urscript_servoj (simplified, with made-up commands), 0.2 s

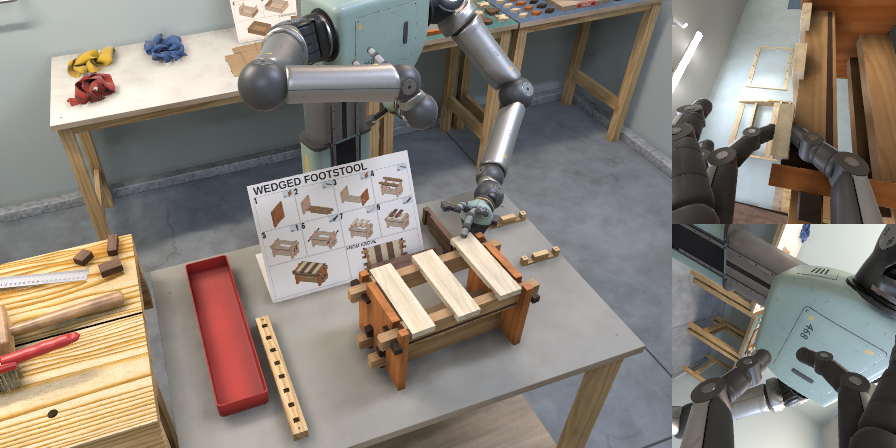R joints 107 45 -104 119 -55 83 -3, 257 -96 1270, -90 33 -27, -40 -41 82, 25, tips 0 -22 145, 23 102 129, 0 20 146, -23 102 129. L joints 41 26 -86 83 26 18 50, 588 -115 1028, 48 -86 16, 10 -13 -99, 9, tips 0 14 144, 23 -77 145, 0 -13 146, -23 -82 144. Torso joints 845. Base. Camera 1312 -945 1995, -64 42 -65, 57 82 -3
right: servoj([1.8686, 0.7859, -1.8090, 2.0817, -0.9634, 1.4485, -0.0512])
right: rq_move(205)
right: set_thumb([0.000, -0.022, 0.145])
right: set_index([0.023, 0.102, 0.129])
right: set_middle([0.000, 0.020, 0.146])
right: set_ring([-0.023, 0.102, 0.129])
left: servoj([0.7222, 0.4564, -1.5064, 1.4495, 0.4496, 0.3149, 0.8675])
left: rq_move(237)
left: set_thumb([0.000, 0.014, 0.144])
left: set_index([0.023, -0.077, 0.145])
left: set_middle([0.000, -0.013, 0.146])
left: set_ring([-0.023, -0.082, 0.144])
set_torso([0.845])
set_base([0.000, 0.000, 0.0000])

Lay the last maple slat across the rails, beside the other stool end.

right: servoj([1.8685, 0.7846, -1.8094, 2.0803, -0.9634, 1.4489, -0.0511])
right: rq_move(204)
right: set_index([0.023, 0.103, 0.130])
left: servoj([0.7170, 0.4543, -1.5037, 1.4454, 0.4592, 0.3187, 0.8629])
left: rq_move(255)
left: set_thumb([0.000, -0.015, 0.128])
left: set_middle([0.000, 0.031, 0.114])
left: set_ring([-0.023, -0.081, 0.144])
set_base([0.000, 0.000, -0.0003])
